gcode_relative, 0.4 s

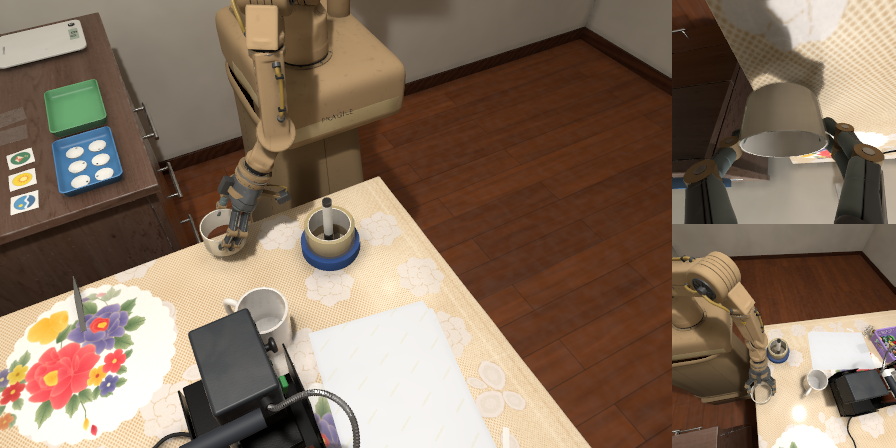R 282 -272 53, -6 -55 -84, 99 -11 0, 73, tips 0 -45 122, 10 43 123, -10 43 123. Camera 883 -314 738, -58 26 -77, 44 90 -2

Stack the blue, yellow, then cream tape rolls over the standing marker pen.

G91 G1 X11.4 Y20.0 Z75.7 A0.1 B-0.2 C1.0 S59.1
M100 (thumb) 0.0 -12.7 2.8
M100 (index) 0.0 10.1 1.0
M100 (middle) 0.0 10.1 1.0
